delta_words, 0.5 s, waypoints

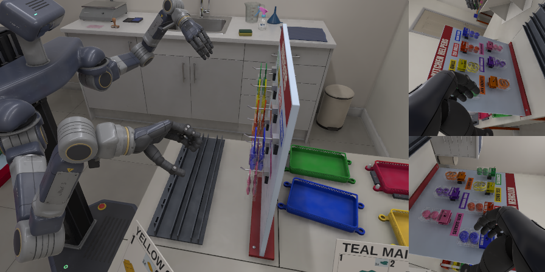R -42 427 480, 81 56 -19, 33 -15 93, 63, tips 15 8 124, 21 85 125, 3 85 125, -13 86 121, -28 89 109. L -4 406 1086, 59 80 -11, -12 22 97, 64, tips 15 -7 125, 21 -86 126, 4 -86 125, -12 -86 122, -27 -89 109. Base. Camera 788, 0 60 80, 100 0 0

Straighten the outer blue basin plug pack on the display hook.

R left 75 up 18 near 37 tipaway 11 cw 5 tipleft 15 open 1t500500500i500501500m500500500r500500500l499502499 L right 0 close 1t500500500i500500500m500500500r500500500 B500500500
